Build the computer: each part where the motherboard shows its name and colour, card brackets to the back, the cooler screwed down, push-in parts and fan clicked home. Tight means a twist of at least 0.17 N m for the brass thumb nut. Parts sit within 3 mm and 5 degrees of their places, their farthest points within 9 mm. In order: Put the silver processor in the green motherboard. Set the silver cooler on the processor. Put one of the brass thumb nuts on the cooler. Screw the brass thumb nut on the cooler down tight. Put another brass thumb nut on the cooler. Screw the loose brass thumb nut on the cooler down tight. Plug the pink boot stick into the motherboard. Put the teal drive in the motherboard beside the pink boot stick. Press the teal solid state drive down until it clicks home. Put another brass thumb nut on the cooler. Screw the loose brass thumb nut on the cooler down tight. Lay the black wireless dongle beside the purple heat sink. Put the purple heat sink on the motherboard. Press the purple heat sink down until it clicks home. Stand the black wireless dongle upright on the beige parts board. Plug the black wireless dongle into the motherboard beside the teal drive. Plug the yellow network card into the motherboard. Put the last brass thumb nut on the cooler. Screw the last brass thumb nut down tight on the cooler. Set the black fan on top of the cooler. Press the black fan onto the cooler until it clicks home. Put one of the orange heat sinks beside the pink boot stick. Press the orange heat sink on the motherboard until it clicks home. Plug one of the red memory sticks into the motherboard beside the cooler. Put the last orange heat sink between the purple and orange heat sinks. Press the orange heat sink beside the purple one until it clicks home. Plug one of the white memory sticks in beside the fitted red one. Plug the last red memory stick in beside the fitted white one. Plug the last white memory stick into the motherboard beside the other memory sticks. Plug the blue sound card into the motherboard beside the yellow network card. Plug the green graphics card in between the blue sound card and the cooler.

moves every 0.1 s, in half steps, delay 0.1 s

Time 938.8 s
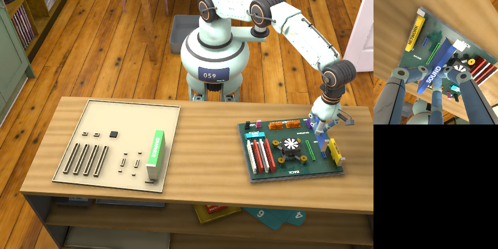C547 R606751472499600499400499491004t500485645i504507644m494507643e562677548

B500520500
B500516500
B500512500
B500507500
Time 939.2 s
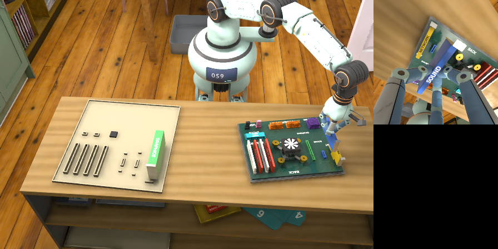C547 R615751472499600499400499491004t500485645i504507644m494507643e571677547

hold
hold
R497506501
R500516500
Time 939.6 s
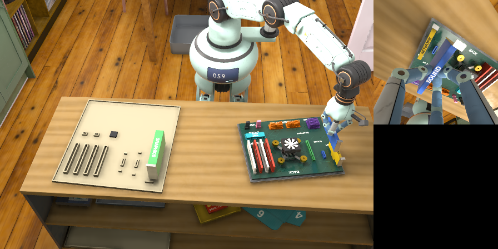C547 R615751471499600499400499491004t500485645i504507644m494507643e573677547

R500530500
R498542499
R496548499
R496546499501500498500
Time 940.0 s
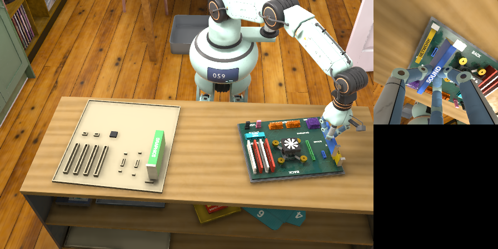C547 R615758471499600499400499491004t500485645i504507644m494507643e573679546

R498534499
R499522502
R499508502498500499500
hold
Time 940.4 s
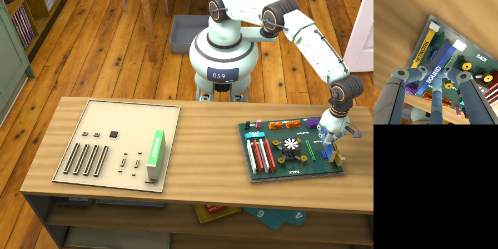C547 R615765471500600500400500491004t500485645i504507644m494507643e573681545

hold
hold
R503510499501498503500
R503518497
